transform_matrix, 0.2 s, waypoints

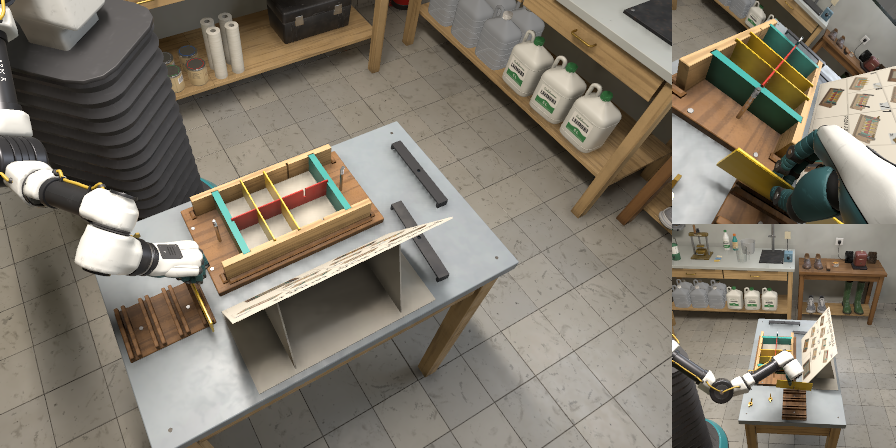R 494 -476 83, 0 -1 -100, 71 70 0, 0, tips 15 39 124, 24 53 125, 6 54 126, -10 40 64, -21 39 58. Base. Camera 878 -853 970, -12 55 -83, 96 27 4
matrix: -0.704 0.710 0.001 0.494 0.710 0.704 -0.006 -0.476 -0.005 -0.004 -1.000 0.083; gripper: 0.000; thumb: 0.015 0.039 0.124; index: 0.024 0.053 0.125; middle: 0.006 0.054 0.126; ring: -0.010 0.040 0.064; little: -0.021 0.039 0.058
base: 0.000 0.000 0.000

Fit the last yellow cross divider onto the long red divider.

matrix: -0.619 0.785 0.003 0.508 0.785 0.619 -0.001 -0.377 -0.002 0.002 -1.000 0.157; thumb: 0.017 0.054 0.119; index: 0.022 0.046 0.123; middle: 0.006 0.048 0.122; ring: -0.010 0.040 0.059; little: -0.021 0.039 0.053
base: 0.000 0.000 0.001
